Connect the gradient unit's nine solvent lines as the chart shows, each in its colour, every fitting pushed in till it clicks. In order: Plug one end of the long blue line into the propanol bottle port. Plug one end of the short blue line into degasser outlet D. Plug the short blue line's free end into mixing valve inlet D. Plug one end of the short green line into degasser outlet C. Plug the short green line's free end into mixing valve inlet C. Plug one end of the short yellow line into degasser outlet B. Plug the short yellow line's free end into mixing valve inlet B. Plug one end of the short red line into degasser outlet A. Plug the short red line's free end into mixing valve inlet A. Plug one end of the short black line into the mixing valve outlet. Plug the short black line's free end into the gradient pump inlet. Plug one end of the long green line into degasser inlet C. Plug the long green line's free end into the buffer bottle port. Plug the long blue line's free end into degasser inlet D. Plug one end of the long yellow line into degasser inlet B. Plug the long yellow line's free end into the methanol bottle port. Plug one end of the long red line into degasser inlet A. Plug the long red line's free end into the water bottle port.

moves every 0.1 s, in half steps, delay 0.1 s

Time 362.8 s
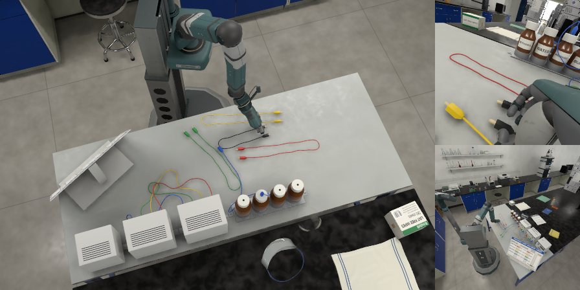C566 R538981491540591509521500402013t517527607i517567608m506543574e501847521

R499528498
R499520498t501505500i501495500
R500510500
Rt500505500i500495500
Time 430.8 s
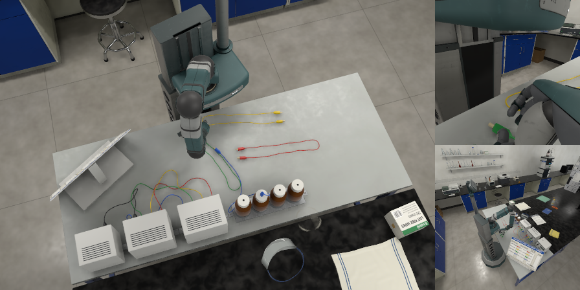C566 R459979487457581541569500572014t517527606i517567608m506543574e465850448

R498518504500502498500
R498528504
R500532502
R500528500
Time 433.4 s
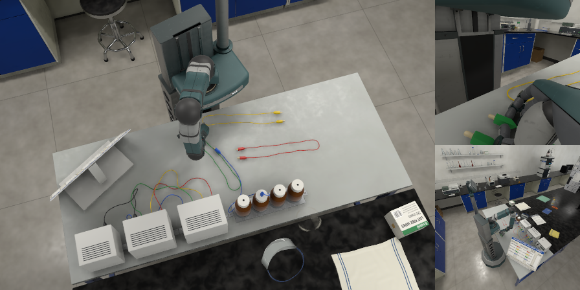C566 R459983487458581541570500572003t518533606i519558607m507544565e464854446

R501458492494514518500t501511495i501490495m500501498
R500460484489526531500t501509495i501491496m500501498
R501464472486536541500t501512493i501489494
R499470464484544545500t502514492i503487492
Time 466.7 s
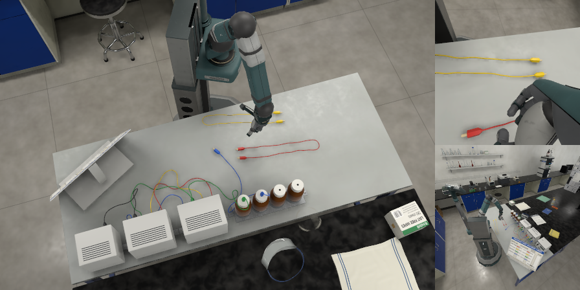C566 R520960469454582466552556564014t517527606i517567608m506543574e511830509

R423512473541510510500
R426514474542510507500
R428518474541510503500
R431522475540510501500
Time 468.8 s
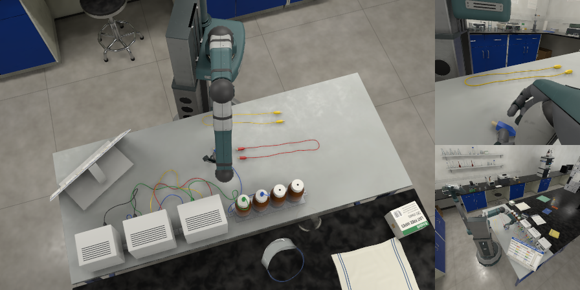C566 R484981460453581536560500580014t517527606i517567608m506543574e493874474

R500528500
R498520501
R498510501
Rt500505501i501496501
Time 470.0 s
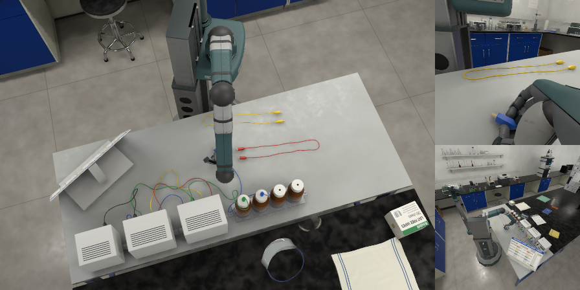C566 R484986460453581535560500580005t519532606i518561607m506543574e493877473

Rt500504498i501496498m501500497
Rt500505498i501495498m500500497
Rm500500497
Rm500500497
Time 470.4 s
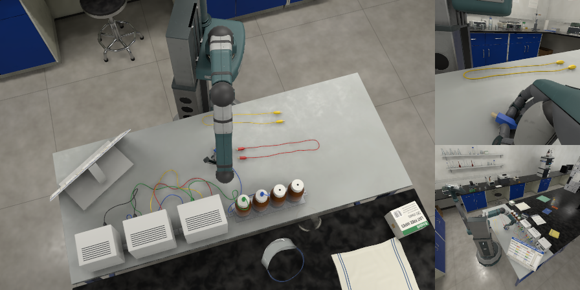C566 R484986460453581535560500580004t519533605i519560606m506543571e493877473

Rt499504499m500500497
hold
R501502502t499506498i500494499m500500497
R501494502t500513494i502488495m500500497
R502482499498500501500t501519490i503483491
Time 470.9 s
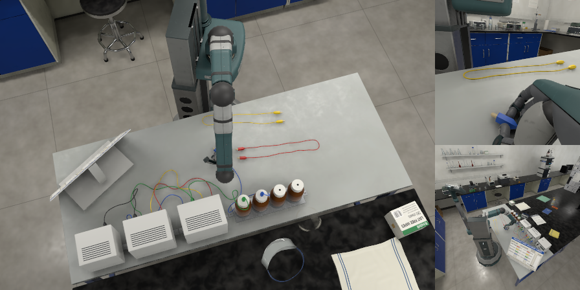C566 R484986460453581535560500580003t519534605i518559606m506544567e493877473

R502468499498502501500t502517491i503485491m500501498
R500458500497506507500t502514493i502487493m500501497
R498456497491518518500t501510495i501490495
R495458493485530530500m500501498
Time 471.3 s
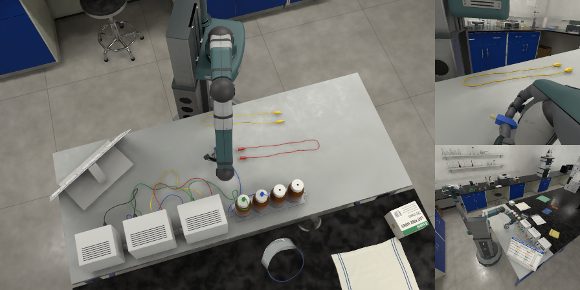C566 R484979460451580535562504578003t518534606i519559607m506545563e493871474

R491460487480540538500t502512493i502489494
R485462481479546539500t502514492i502487493
R481466477480550538500t503516491i503485492
R479468473479552536500t503518489i503483490
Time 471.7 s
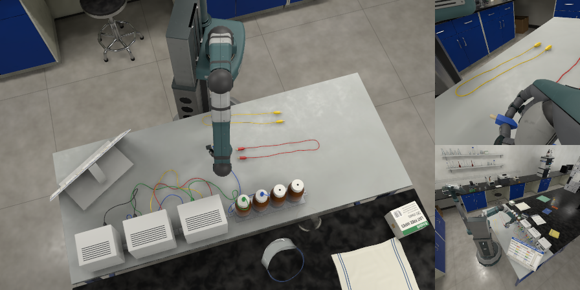C566 R481970457442570542579536550003t518534606i518559607m506545562e491861479

R477472470480554534500t503520488i504482489
R474474469481554533500
R473476468480556531500
R473478468482558530500t502517490i503485491
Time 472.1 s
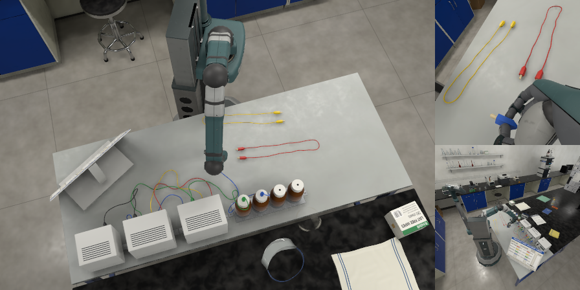C566 R476964451445563555579560511003t518534606i518558607m506545562e486856481

R472482466481558528500t502513493i502489494m500500499
R472484466481558525500t502509495i502492496
R470484465483558524500
R470486465482560523500t502510494i502491495m500500501
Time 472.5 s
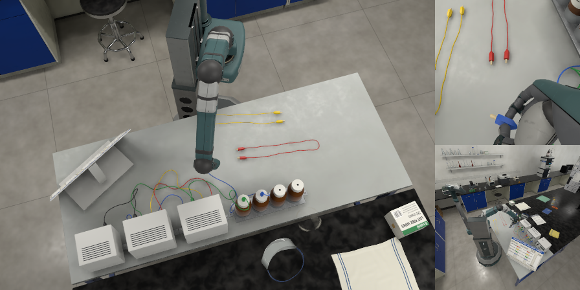C566 R471960444460561568563573472003t518534606i519558607m506545561e481854483

R470488465483562521500t501510495i500492496
R469488463482562520500i500491495
R468490464481560518500t502513493i502489494
R469490466483562517500t502511495i502491496
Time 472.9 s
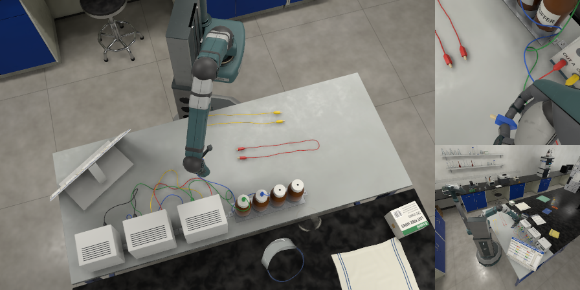C566 R466958437479565573536575444003t518534606i518558607m506545562e478853485

R469492466481562515500t502513493i502489494
R470494465480562514500t502511494i501491495
R469496466481562511500t502513493i502489494
R469496466480564509500t502515492i503488493
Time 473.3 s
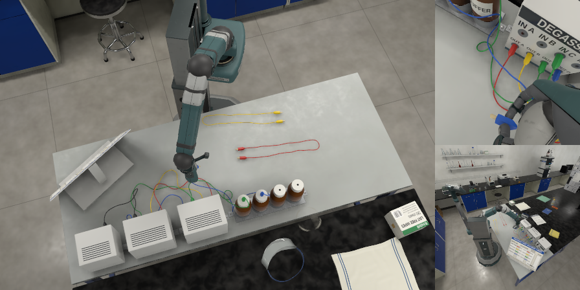C566 R459957429508574566494567426003t519534606i519558607m506545562e473850488

R470496465480564509500t502517490i502486491
R472498466480562507500t502519489i500483489
R472500466479562505500t504520487i497482488
R473502465477564502500i500482488
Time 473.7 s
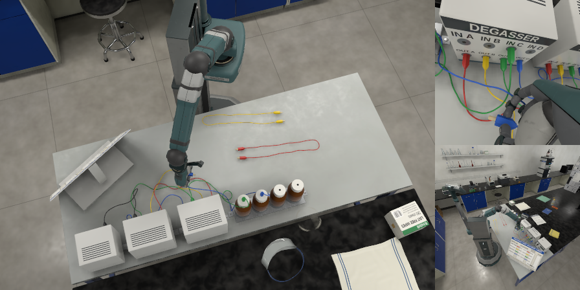C566 R454957421530583546456555429003t517534606i520558607m506545562e470849490

R476504466476564500500i502482488
R476506466474562498500t503521487i503481488
R478506464473562497500
R479508463474560494500
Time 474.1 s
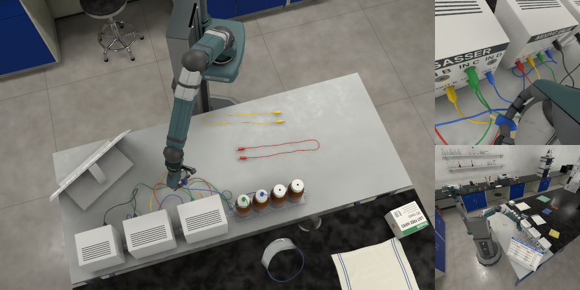C566 R450958413544588518431545444003t518534607i519558607m506545562e469848491

R484510463473558492500
R488512462473556489500
R495512465473552489500
R500510468476542490500
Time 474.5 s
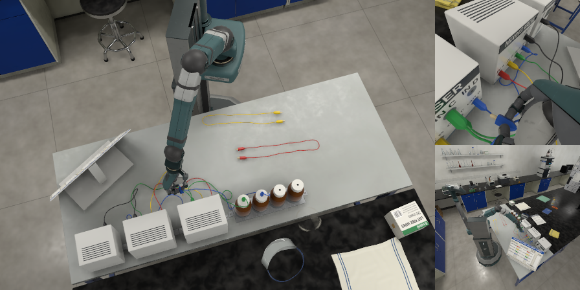C566 R447960403549584477414542471003t518534607i518558608m506545562e469849490

R505508465484528491500
R508504463493514493500i504482489
R506502474t502516491i503486492m500500499
R503500491497502500500t501512493i502489494
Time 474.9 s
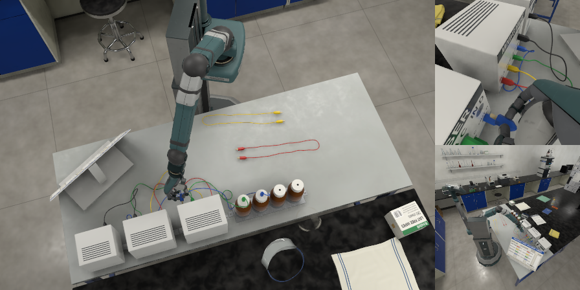C566 R449961396549580465413545480003t518534607i518558608m506545562e469851488

R500498500t501511494i502491495
Rm500500501
hold
hold
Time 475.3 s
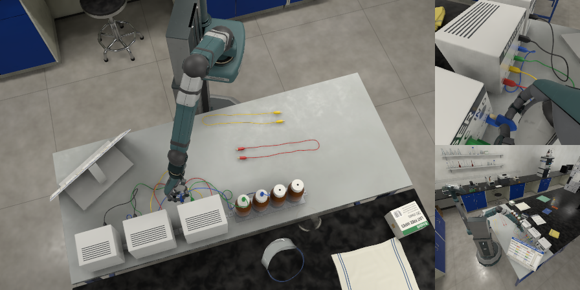C566 R449961395549579464413545480003t518534607i519558608m506545562e470851488

hold
R500498493496490505500
R500496486492484510500
R500498486494488509500
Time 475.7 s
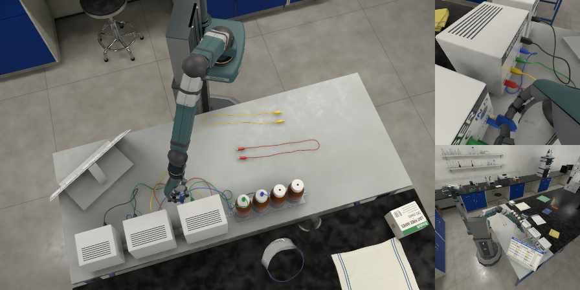C566 R449961394548580465413541474003t518534607i519558608m506545562e470852488

R502500489
R503500491
R503498491500500500500
hold
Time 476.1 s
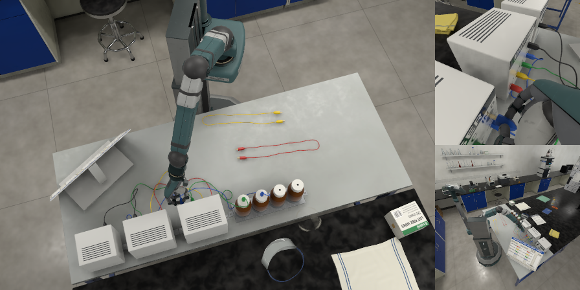C566 R449961392548580465413539472003t518534607i519558608m506545562e470853487

hold
hold
R503500493499502498500t502512494i502490495
R503500491499504498500t502514492i502488493
R505500489500504497500t502516491i502486492
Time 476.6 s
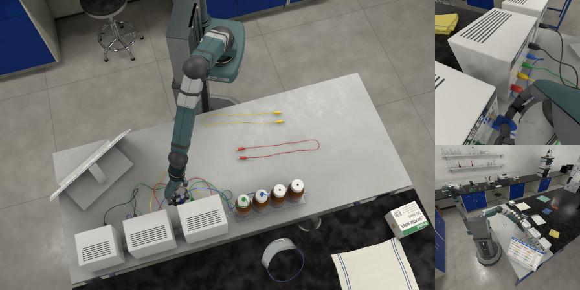C566 R449961391548580464413540472003t517534607i519558608m506545562e470853487

R506500488500504497500t503518489i502484490
R506500488500502497500t504520488i503482489
R504500488503502498500t504522486i504481487
R505500487503502498500
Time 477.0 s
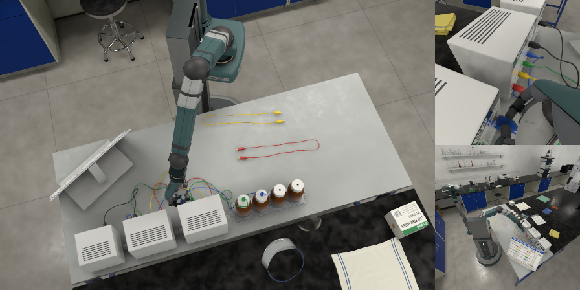C566 R450960390549579463413542475003t517534607i518558608m506545562e470854486

R504500485502504496500
R506498484t504521487
R505498482
hold
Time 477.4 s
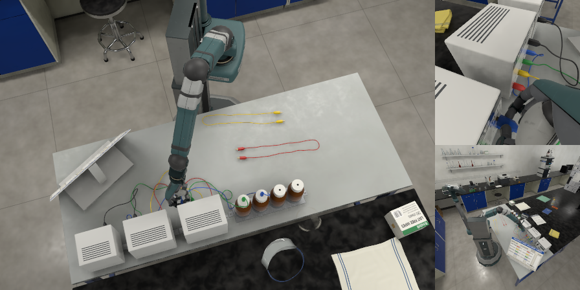C566 R450961389549579464413544478003t516535606i519559608m506545562e470855485

R504500485
hold
hold
hold
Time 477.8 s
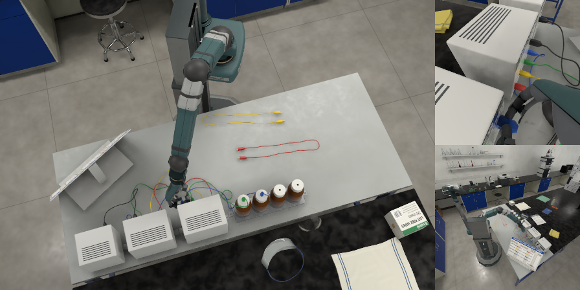C566 R450961388549579463413544478003t515535606i519559608m506545562e470855485

R501500494
R500500500500500500500
R500500503
R500500503
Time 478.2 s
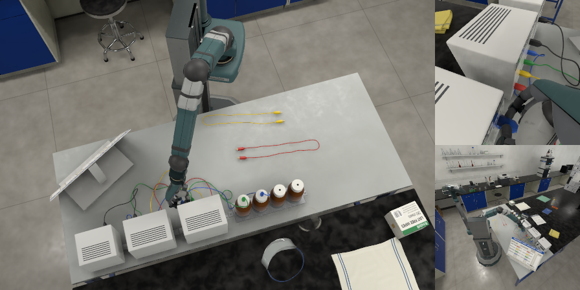C566 R450961389549579463413544478002t516535606i519559608m506545562e470855485

hold
Rt503516491i503484491
R500500500t501506497i501494497
Rt500499500i500501500
Rt500496501i500503500
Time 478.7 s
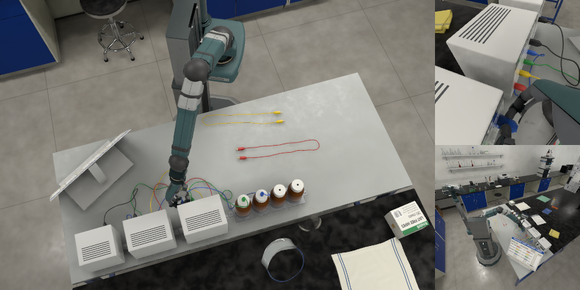C566 R450961389549579463413544478003t516535606i518559608m506545562e470855485

Rt500494502i500505500
Rt501494500i500506499m500499505
Rt501497499m500498507
Rt501500499i499501500m500498507
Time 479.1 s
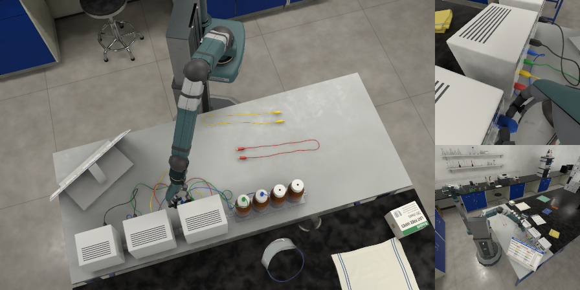C566 R451961389549579464413544478012t516528607i518565608m506545565e470855485

Rm500500506
Rm500500505
hold
hold
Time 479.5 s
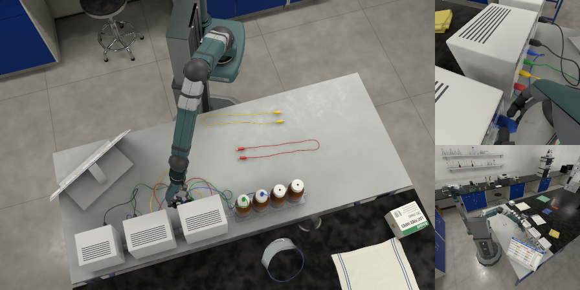C566 R450961389549579464413544478011t517529606i517565608m506543573e470855485

R489480508500502500500t500498500i500502500
R478460520502506499500
R476452539509518492500
R487460558516528484500
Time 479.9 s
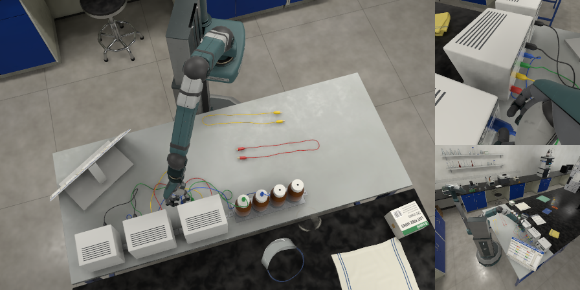C566 R447955392549579463413545481013t517528606i517567608m506543574e469850489

R508482578522536480500
R528504593527540476500
R543522597530540477500
R551532594532540480500
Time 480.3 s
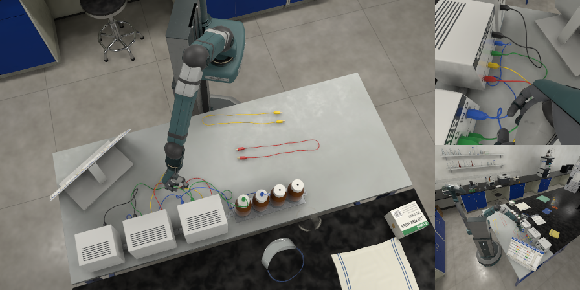C566 R449952405550577461418557507013t517527606i517567608m506543574e470844494

R554540589532538483500
R557544585534536486500
R558546579534534489500
R554542570531530493500
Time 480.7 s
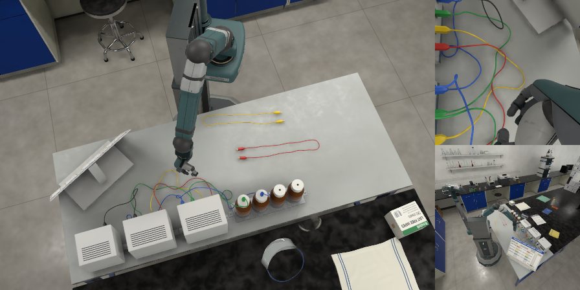C566 R461961426549580465434560545013t517527606i517567608m506543574e475841495

R534526542519518496500
R513510518
hold
hold
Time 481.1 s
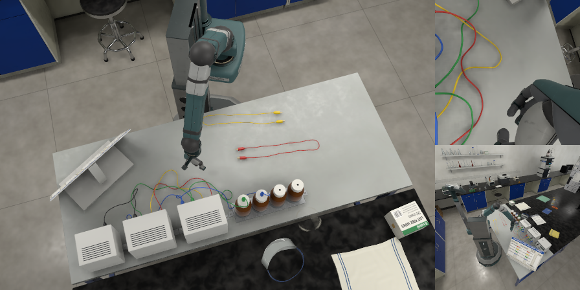C566 R467965433547582469441556558013t517527606i517567608m506543574e476841494

B500500501
B496500508
B489500521
R500500500 B481499537
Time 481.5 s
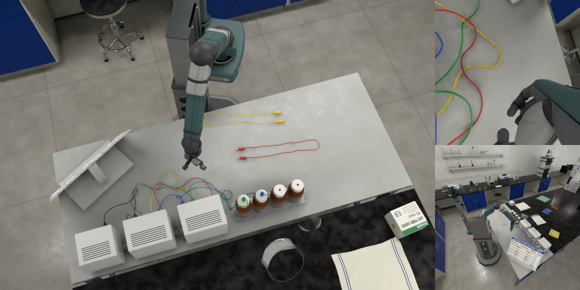C566 R468966434548582470440556558013t517527606i517567608m506543574e476841494

R500500500 B473499551
B468498562
R500500500 B464498570
B462497574
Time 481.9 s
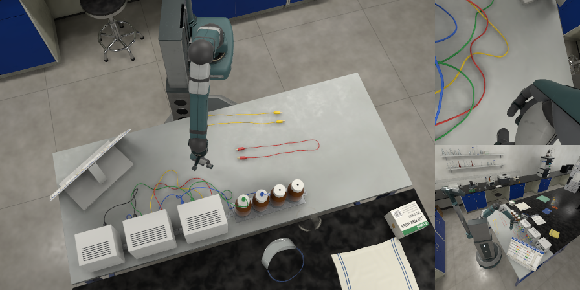C566 R476966435552582478432556548013t517527606i517567608m506543574e475841496

R502500499 B460497575
B462497572
B465498565
B471498556
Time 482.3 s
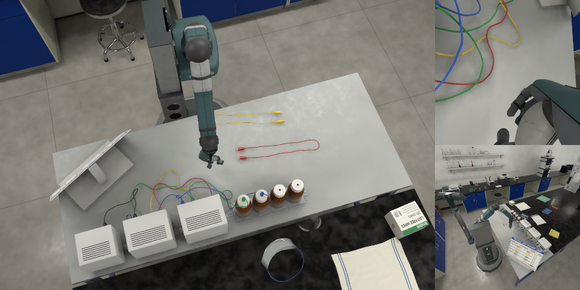C566 R487966439556582490423556530013t517527606i517567608m506543574e472841499

R500500500 B477499544
B484499530
R500500500 B492500514
R498500500 B502500502
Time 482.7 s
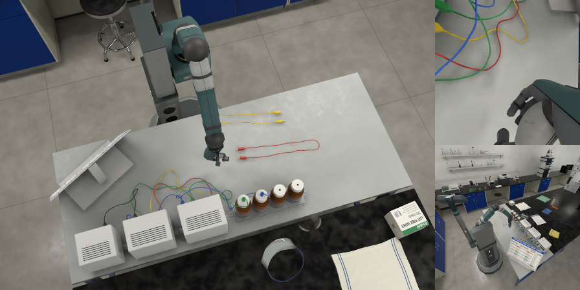C566 R491966441557582496420556523013t517527606i517567608m506543574e470841499

B512500494
B522500490
B531499486
B540499482
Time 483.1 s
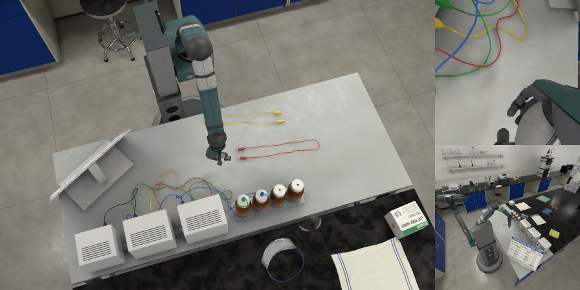C566 R495966442557582494421556525013t517527606i517567608m506543574e476841501

B548499479
R500500500 B556499476
B561498471
R500500500500502500500 B566498468
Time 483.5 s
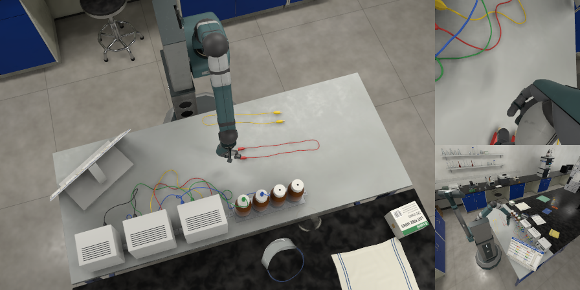C566 R508966445556582490423556531013t517527606i517567608m506543574e493841504

B569498467
B572498467
B573498466
B571498466
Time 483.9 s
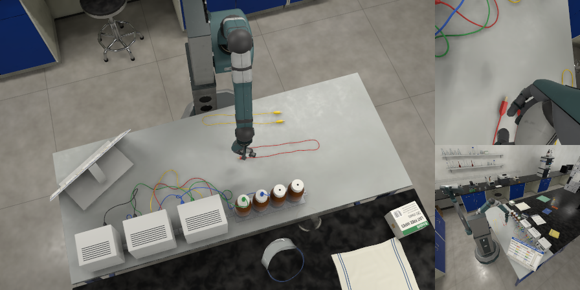C566 R523966447555582485426556538013t517527606i517567608m506543574e510841507

B568498467
B565498468
B561498471
B554498474
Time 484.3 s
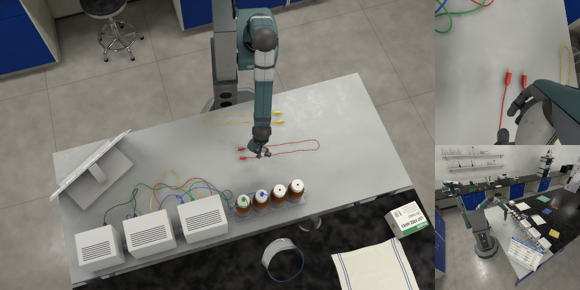C566 R541966447553582479431556546013t517527606i517567608m506543574e538841508

B546499479
B538499484
R500500500 B530499487
B520499490
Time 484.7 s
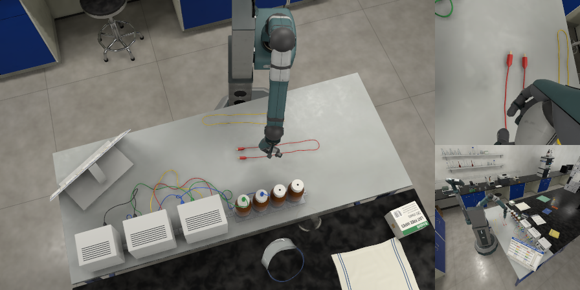C566 R551966446551582476433556549013t517527606i517567608m506543574e551841508

B510499496
hold
hold
hold
